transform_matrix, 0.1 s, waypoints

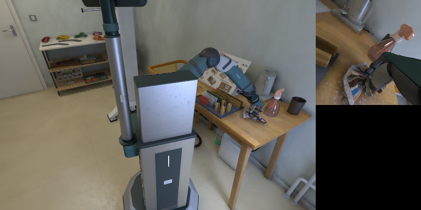R 49 -664 773, 0 0 -100, -4 -100 0, 4, tips 13 27 124, 21 45 124, 6 47 126. Base. Camera -680 182 1475, 80 -21 -56, -26 -97 -2
matrix: 0.999 -0.037 -0.002 0.049 -0.037 -0.999 -0.001 -0.664 -0.002 0.001 -1.000 0.773; gripper: 0.004; thumb: 0.013 0.027 0.124; index: 0.021 0.045 0.124; middle: 0.006 0.047 0.126
base: 0.000 0.000 0.000

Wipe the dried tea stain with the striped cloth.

matrix: 0.998 -0.069 -0.001 0.029 -0.069 -0.998 -0.001 -0.664 -0.001 0.001 -1.000 0.770; gripper: 0.000; thumb: 0.018 0.054 0.115; index: 0.018 0.030 0.116; middle: 0.005 0.038 0.121
base: -0.001 0.000 0.000
